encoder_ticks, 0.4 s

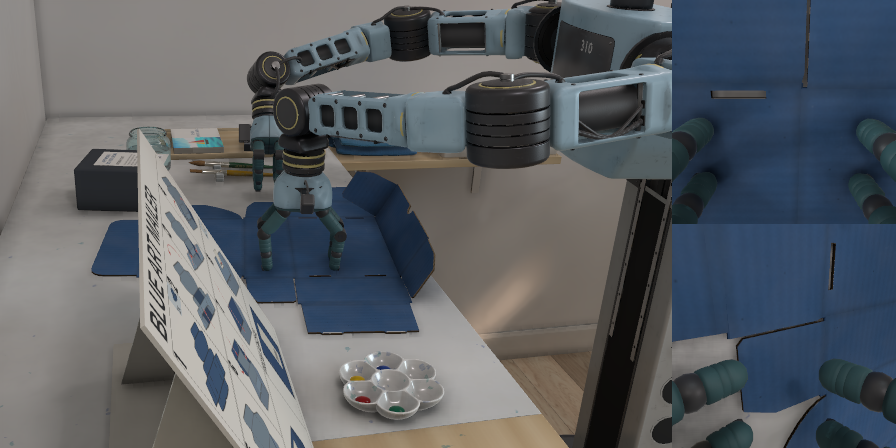R joints 84 37 -98 64 -56 65 106, 579 -147 28, 0 56 -83, 0 83 56, 33, tips 19 -25 110, 19 25 110, -19 25 109, -19 -25 110. L joints 85 23 -95 74 -93 82 51, 540 98 16, 0 0 -100, 100 -1 0, 82, tips 19 50 131, 19 -49 131, -19 -50 131, -19 49 131. Torso joints 637. Base. Camera 623 1107 486, -12 -92 -38, -99 11 5
2999,2473,938,2778,1410,2782,3252,33,19,-25,110,19,25,110,-19,25,109,-19,-25,110,3016,2307,964,2892,995,2982,2633,82,19,50,131,19,-49,131,-19,-50,131,-19,49,131,637,0,0,2048

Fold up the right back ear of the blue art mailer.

2989,2461,938,2759,1412,2779,3243,34,19,-25,109,19,25,110,-19,25,110,-19,-25,110,2998,2305,957,2884,988,2962,2635,84,20,48,132,19,-53,131,-19,-46,133,-19,48,132,636,0,0,2048
